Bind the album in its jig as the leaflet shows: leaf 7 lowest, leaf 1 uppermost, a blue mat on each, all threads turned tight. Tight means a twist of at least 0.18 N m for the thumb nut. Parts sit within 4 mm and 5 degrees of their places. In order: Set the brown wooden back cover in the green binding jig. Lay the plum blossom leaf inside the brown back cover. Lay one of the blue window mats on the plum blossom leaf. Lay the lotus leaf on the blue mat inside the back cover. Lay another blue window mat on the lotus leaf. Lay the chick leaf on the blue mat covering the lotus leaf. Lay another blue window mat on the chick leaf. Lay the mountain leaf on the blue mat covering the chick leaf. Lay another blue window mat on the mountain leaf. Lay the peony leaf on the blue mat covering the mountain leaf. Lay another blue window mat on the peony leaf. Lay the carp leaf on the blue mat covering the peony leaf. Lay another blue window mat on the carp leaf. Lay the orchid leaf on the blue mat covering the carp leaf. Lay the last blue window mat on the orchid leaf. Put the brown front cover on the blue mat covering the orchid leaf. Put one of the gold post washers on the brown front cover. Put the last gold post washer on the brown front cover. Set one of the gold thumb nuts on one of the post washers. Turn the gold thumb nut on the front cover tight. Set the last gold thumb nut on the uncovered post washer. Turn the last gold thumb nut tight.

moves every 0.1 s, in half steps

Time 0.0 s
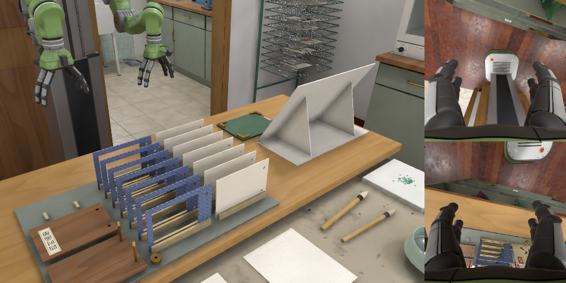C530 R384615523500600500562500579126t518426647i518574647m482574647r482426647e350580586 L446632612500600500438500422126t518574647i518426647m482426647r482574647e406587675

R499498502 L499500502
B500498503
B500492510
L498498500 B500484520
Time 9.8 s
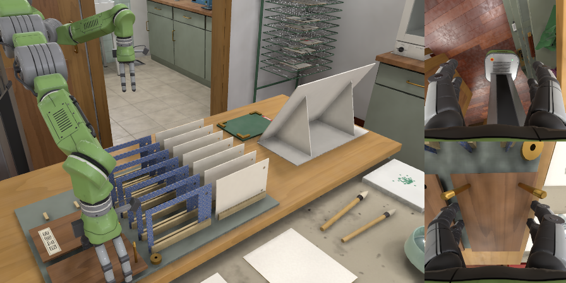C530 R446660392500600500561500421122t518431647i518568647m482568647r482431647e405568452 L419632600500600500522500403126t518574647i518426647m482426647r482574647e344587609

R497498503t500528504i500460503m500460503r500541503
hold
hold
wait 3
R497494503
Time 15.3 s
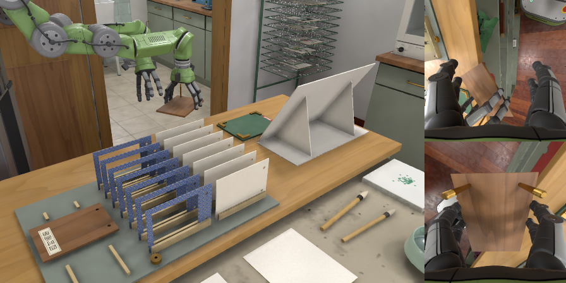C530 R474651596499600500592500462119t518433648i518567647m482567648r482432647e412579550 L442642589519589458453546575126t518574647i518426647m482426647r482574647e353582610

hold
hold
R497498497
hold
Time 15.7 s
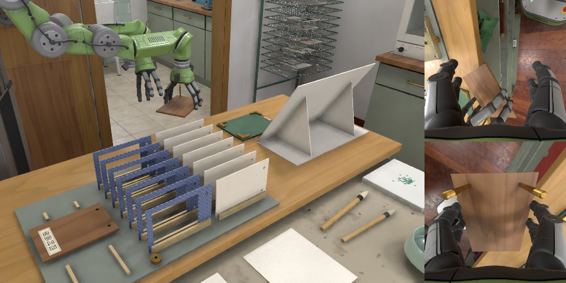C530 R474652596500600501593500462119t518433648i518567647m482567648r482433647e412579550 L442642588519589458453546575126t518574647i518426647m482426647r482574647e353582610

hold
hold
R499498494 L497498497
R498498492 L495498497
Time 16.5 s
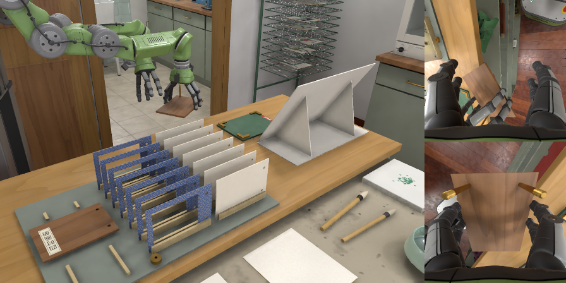C530 R473652596500600501593500462119t518433648i518567647m482567648r482433647e412579550 L441642588519589458453546575126t518574647i518426647m482426647r482574647e352582610

B506506493
B514514485
R500500502498500500500 B522521475
B529528467
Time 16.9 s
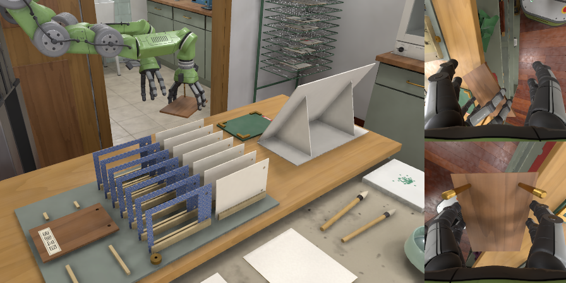C530 R479651595500600500591500458119t518433648i518567647m482567648r482433647e415579553 L447641589517589457457546578126t518574647i518426647m482426647r482574647e359582615

B536534460
B542539454
B547543448
B550545445
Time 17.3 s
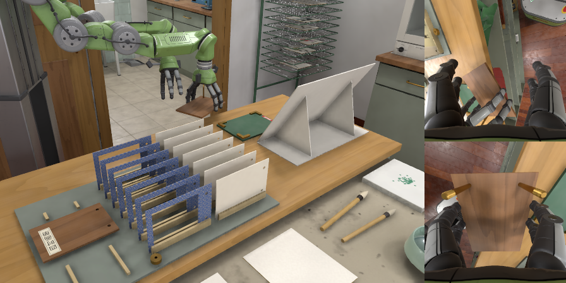C530 R498652595500600500584500445119t518433648i518567647m482567648r482433647e428579561 L465642594510589455468546583126t518574647i518426647m482426647r482574647e379582630

B551547443
B551547443
B551547443
B550545445
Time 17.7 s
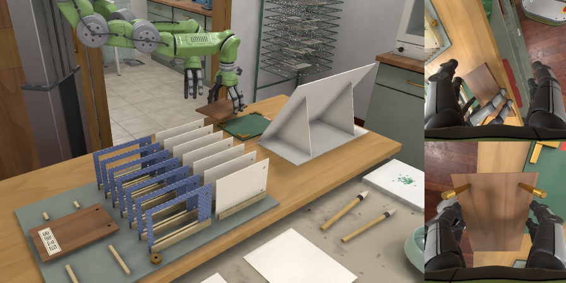C530 R520652591500600500574500432119t518433648i518567647m482567648r482433647e444579568 L487642595503589454482546587126t518574647i518426647m482426647r482574647e408582645

B546542449
B541538454
B535532461
B528527468
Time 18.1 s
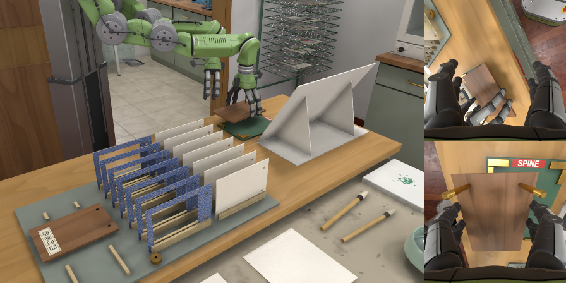C530 R536652585499600500564500423119t518433648i518567647m482567648r482433647e458579572 L504642593497589454493546589126t518574647i518426647m482426647r482574647e433582653

B521520476
B513513485
B506505494
hold
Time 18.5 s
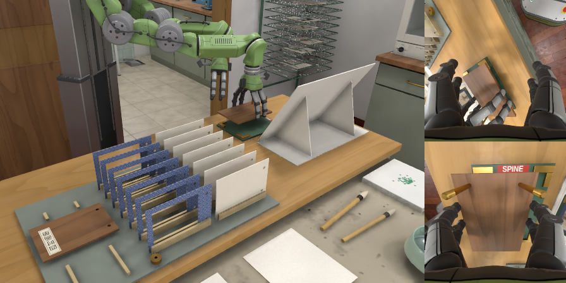C530 R540652582499600500561500421119t518433648i518567647m482567648r482433647e463579573 L509642592495589454497546589126t518574647i518426647m482426647r482574647e442582655

hold
hold
hold
hold
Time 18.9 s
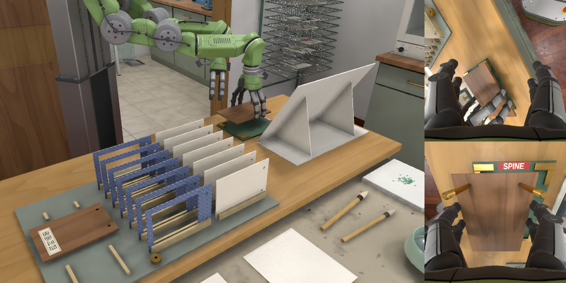C530 R539652582500600500562500421119t518433648i518567647m482567648r482433647e464579573 L508642591495589454497546589126t518574647i518426647m482426647r482574647e442582655

hold
hold
hold
hold
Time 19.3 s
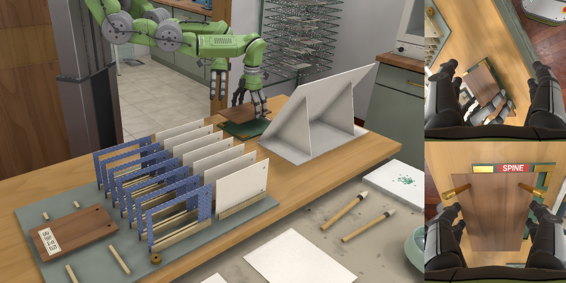C530 R540652582500600500562500421119t518433648i518567647m482567648r482433647e464579573 L508642591495589454497546589126t518574647i518426647m482426647r482574647e442582655

hold
hold
hold
hold
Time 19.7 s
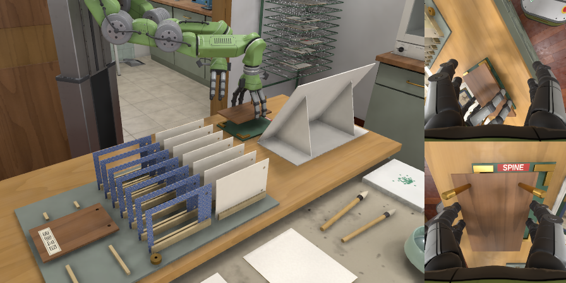C530 R540652582500600500562500421119t518433648i518567647m482567648r482433647e464579573 L508642591495589454497546589126t518574647i518426647m482426647r482574647e442582655

hold
R503500493500500498500
R507506486499500496500
R515512476498502492500
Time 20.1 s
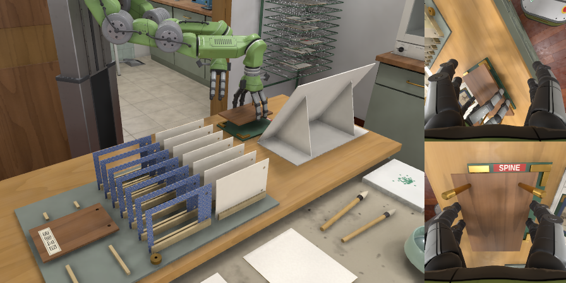C530 R541653580501600500561499421119t518433648i518567647m482567648r482433647e464579573 L508642591495589454497546589126t518574647i518426647m482426647r482574647e442582655

R520518471498502490500
R519520475498500490500
R510518483
R504512493499500496500
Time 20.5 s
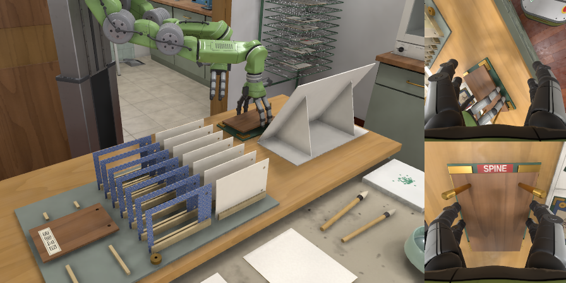C530 R545657576506600499561495421119t518433648i518567647m482567648r482433647e465581571 L508642591495589454497546589126t518574647i518426647m482426647r482574647e442582655

R500506498
R493504497
R491500498
R493500497499500502500
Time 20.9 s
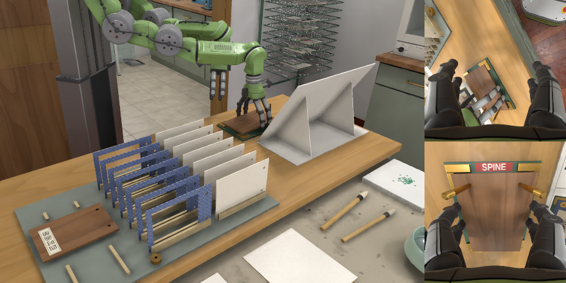C530 R545658575507600498561494421119t518433648i518567647m482567647r482433647e464582571 L508642591495589454497546589126t518574647i518426647m482426647r482574647e442582655

R496502499497500505500
R496504499495500505500
R496504501495500505500
R495502503
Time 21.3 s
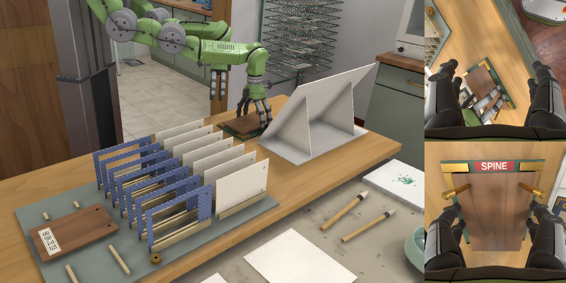C530 R545659575503600495561494421119t518433648i518567647m482567647r482433647e467580572 L508642591495589454497546589126t518574647i518426647m482426647r482574647e442582655

R493500504
R493500504503500503500
R492502502505500505500
R494504501508500506500t500523503i500459503m500459503
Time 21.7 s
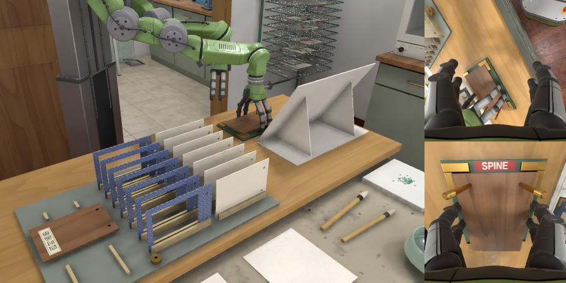C530 R545660575501600497561497421119t519433648i518568647m482568647r482433648e468579571 L508642591495589454497546589126t518574647i518426647m482426647r482574647e442582655

R496504501508500506500
hold
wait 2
R496496501
hold
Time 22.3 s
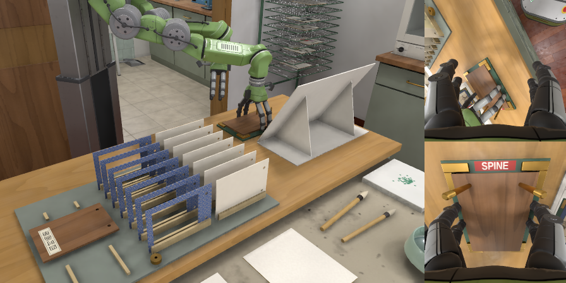C530 R545660575499600500561501421119t518433648i518568647m482568647r482433648e471577571 L508642591495589454497546589126t518574647i518426647m482426647r482574647e442582655

hold
R496498501
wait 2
R496496501
hold
R496498501t500516503i500471504m500472504r500528504
R494500501t500505501i500492502m500492502r500508502
R495500503t500499500i500501500m500501500r500499500
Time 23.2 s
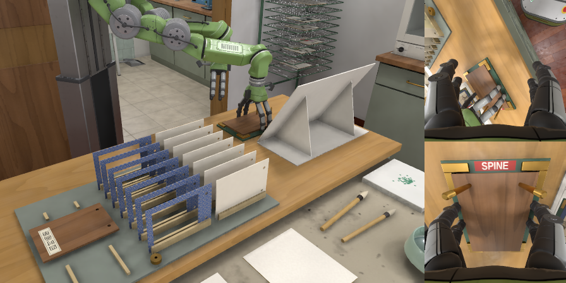C530 R545660575499600500561501421120t518433648i518568647m482568647r482433648e471577570 L508642591495589454497546589126t518574647i518426647m482426647r482574647e442582655

R495500503t500499500i500501500m500501500r500499500
Rt500498500i500501501m500501501r500498500
Rt500497500i500501501m500501501r500498500
Rt500496500r500498500
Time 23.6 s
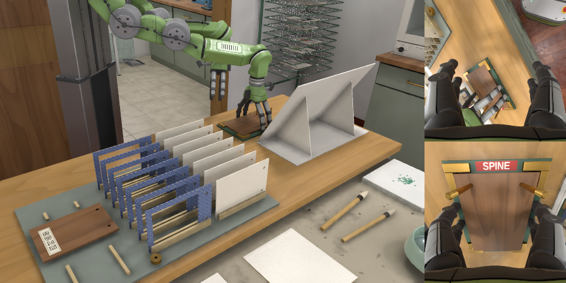C530 R545661576499600500561501421126t518430647i518573647m482572647r482430647e471577571 L508642591495589454497546589126t518574647i518426647m482426647r482574647e442582655

Rt500498500
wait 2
R496498499i500498501m500498501
R496492499
R495482497
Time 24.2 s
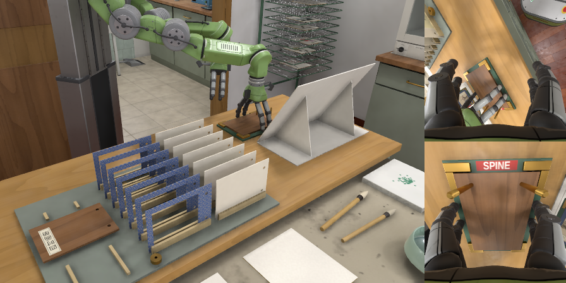C530 R544660576499600500561501421126t518428647i518573647m482572647r482429647e470577571 L508642591495589454497546589126t518574647i518426647m482426647r482574647e442582655

R490466486
R482454467500500498500t500499500
R469448438500498498500i500501499m500501499r500498500
R457446414498498499500t500502499i500499499m500499499r500501499
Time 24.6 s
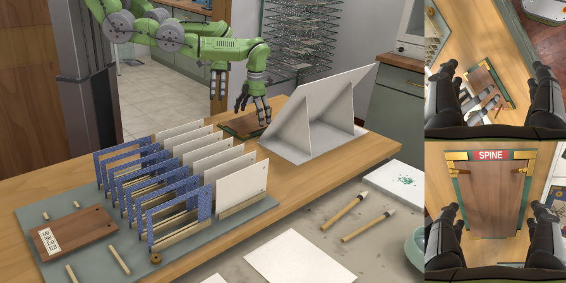C530 R541652569500600500562500421126t518427647i518571648m482571648r482428647e464578567 L508642592495589454497546589126t518574647i518426647m482426647r482574647e442582655

R451444399498498499500t500508499i500494499m500494499r500508499
R448444395496496499500t500511499i500490499m500490499r500510499
R448444393496496499500t500511499i500490499m500490499r500511499
R447446391496496499500t500508500i500490499m500490499r500511500e460502462
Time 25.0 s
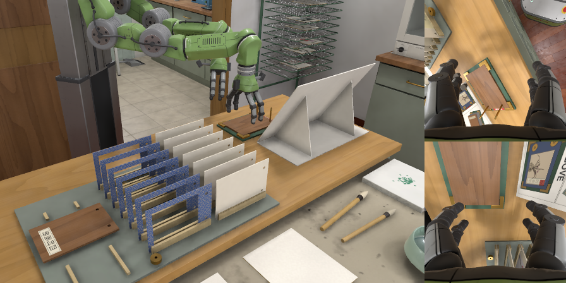C530 R532640548502600498564497423107t518439646i518561647m482561647r482439647e453580559 L508642591495589454497546589126t518574647i518426647m482426647r482574647e442582655

R449448391496498499500t500506500i500488500m500489500r500512500e466502463
R449450391496498499500t500505500i500488500m500488500r500513500
R451450390496496499500t500506500i500487500m500488500r500512500
R449454389495496497500t500507500i500488500m500488500r500512500
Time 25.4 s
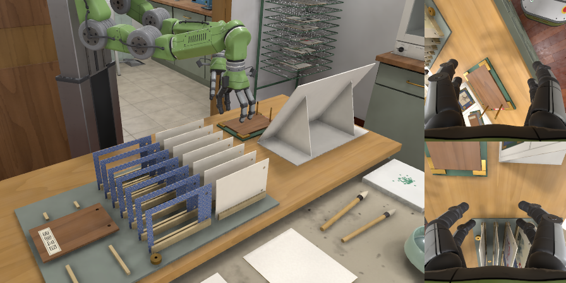C530 R522630525504600495565494424084t518447646i518547646m482547647r482454646e446579552 L508642591495589454497546589126t518574647i518426647m482426647r482574647e442582655

R447462387495496497500t500508500i500488500m500488500r500512500
R445472390495496497500t500509500i500488500m500488500r500512500
R446482394493496496500t500509500i500488500m500488500r500512500
R448492403493496496500t500509500i500488500m500488500r500512500e480516468 Le504500499
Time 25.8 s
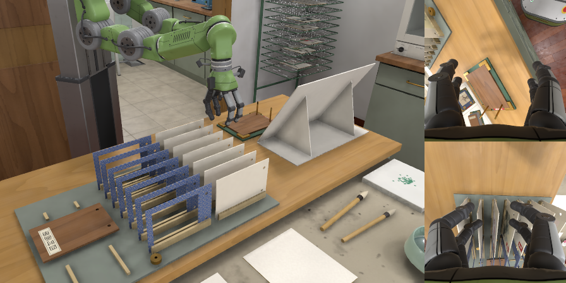C530 R511624501508599493567489427059t518458646i518533647m482533647r482468647e441579544 L508642591495589454497546589126t518574647i518426647m482426647r482574647e442582655

R459500430t500511500i500488500m500488500r500512500
R475500457496498499500t500512500i500488500m500488500r500512500
R490500482t500512500i500490500m500489500r500505500
Rt500512500i500495500m500495500r500505500
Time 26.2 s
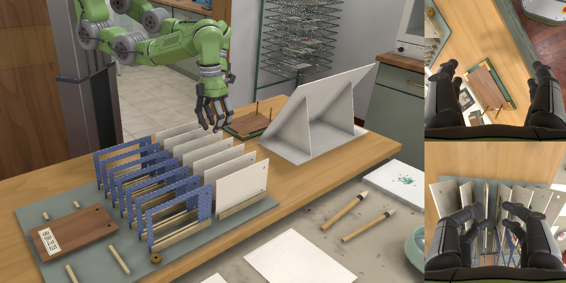C530 R505624490509599490568487428031t518472647i518519647m482519647r482481647e439581540 L508642591495589454497546589126t518574647i518426647m482426647r482574647e442582655

Rt500512500i500496500m500496500r500504500
Rt500502499i500495498m500495498r500506498
Rt500508497i500484494m500484494r500517494
Rt500504500i500500501m500500501r500500501
